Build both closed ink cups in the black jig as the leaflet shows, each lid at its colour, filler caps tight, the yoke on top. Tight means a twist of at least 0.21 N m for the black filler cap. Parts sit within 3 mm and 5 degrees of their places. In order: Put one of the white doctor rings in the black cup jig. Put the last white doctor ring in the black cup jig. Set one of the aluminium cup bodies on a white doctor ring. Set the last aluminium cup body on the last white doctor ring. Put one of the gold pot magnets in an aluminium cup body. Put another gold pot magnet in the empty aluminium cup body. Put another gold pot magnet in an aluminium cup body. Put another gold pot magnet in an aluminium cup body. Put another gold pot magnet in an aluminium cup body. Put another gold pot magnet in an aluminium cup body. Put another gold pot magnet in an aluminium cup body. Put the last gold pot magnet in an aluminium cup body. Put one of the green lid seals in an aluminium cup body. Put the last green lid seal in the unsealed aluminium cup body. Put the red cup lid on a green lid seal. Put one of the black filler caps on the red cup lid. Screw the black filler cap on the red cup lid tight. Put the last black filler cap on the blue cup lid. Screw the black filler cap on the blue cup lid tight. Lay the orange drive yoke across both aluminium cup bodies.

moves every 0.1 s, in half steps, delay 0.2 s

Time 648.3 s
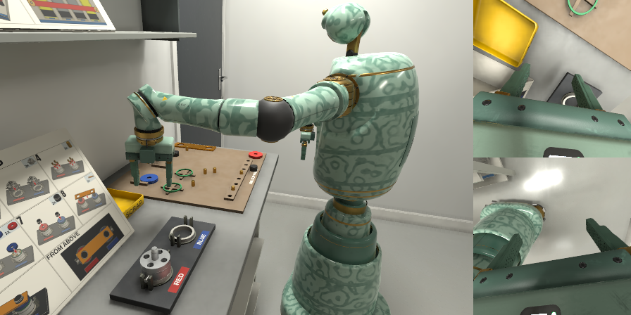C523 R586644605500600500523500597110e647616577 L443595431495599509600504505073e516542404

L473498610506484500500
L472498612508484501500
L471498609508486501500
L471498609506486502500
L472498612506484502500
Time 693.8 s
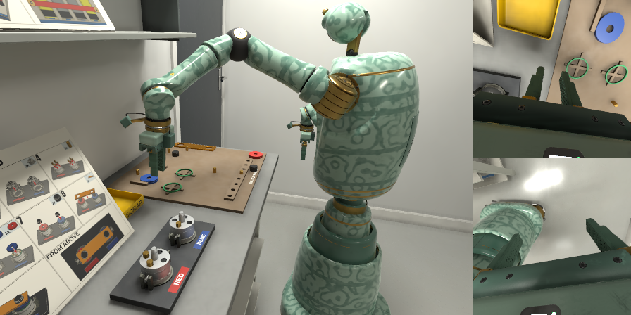C523 R586644605500600500523500597110e647616576 L443595449493600502526500597028e499509487

L484500615503500503500
L484498615503500503500e527506548
L486498616502500505500e526508546
L484498615e525514543
L484498615501500503500e519518536
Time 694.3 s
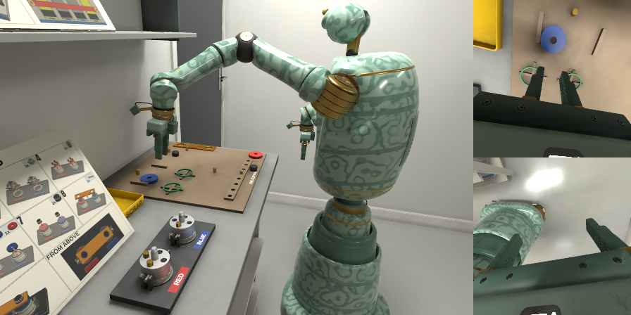C523 R586644605500600500523500597110e647616577 L439595476490599503526500597028e505512503

L484498615501500503500
L484498615503502503500
L484502615502500505500
L484504615
L484512615500500504500
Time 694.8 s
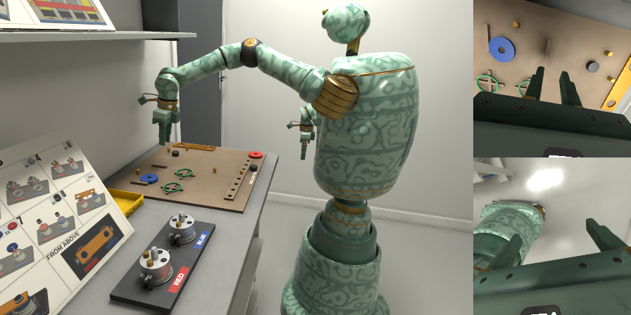C523 R586644605500600500523500597110e647616577 L435595509487599503526500597028e510517512

L485522607503502503500
L488540584503502503500
L491552557
L495550528501500503500
L496536509
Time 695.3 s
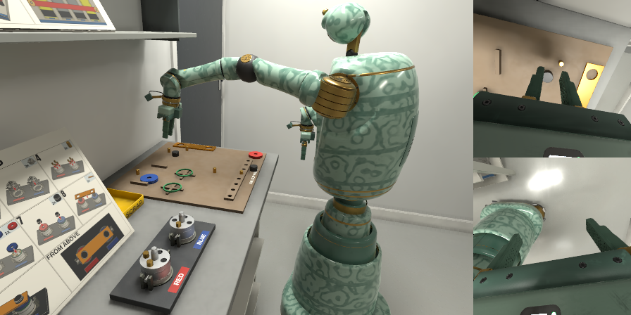C523 R586644605500600500523500597110e647616577 L432600537484599504526500597028e508531515

L498518499
hold
L499500497
hold
L501502498
